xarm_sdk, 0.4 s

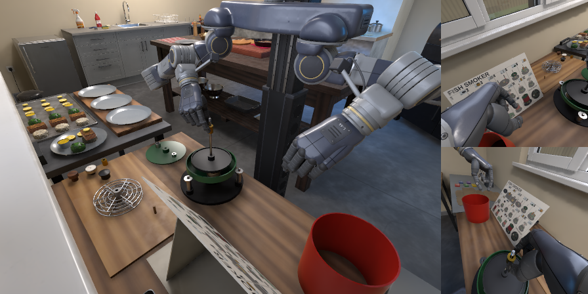R 343 34 232, -26 32 -91, 76 64 1, 6, tips 15 33 124, 15 62 125, 7 45 63, -10 43 56, -22 42 52. L 370 350 280, -8 -37 -93, -98 21 0, 9, tips 15 -30 124, 15 -64 126, 6 -44 74, -10 -40 66, -21 -39 60. Base. Camera 741 526 582, -56 -61 -56, -74 67 0
right.set_servo_cartesian([343.4, 33.8, 232.1, 179.3, -24.1, 130.4])
right.set_gripper_position(51)
right.move_thumb(15.2, 32.6, 124.0)
right.move_index(15.3, 62.0, 125.3)
right.move_middle(6.6, 44.8, 63.2)
right.move_ring(-9.9, 43.0, 56.2)
right.move_little(-22.1, 41.6, 51.5)
left.set_servo_cartesian([370.4, 350.2, 279.9, 179.9, -22.2, -102.1])
left.set_gripper_position(80)
left.move_thumb(15.2, -29.8, 124.0)
left.move_index(15.5, -63.8, 125.8)
left.move_middle(6.5, -44.0, 73.8)
left.move_ring(-10.1, -40.5, 66.1)
left.move_little(-21.4, -39.1, 59.9)
base.move(0.0, 0.0, 0.0)

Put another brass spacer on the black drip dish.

right.set_servo_cartesian([343.2, 33.5, 165.5, 179.2, -24.1, 130.5])
right.set_gripper_position(0)
right.move_thumb(17.2, 42.6, 121.0)
right.move_index(17.3, 52.0, 122.3)
right.move_middle(6.6, 44.9, 63.5)
right.move_ring(-10.0, 42.9, 55.2)
right.move_little(-21.8, 41.6, 51.8)
left.set_servo_cartesian([370.4, 350.1, 280.1, 179.9, -22.2, -102.1])
left.move_thumb(15.3, -29.5, 124.1)
left.move_index(15.5, -63.7, 125.5)
left.move_middle(6.2, -43.3, 73.4)
left.move_ring(-10.1, -40.1, 65.8)
left.move_little(-21.1, -38.7, 59.1)
base.move(-0.2, 0.0, 0.0)
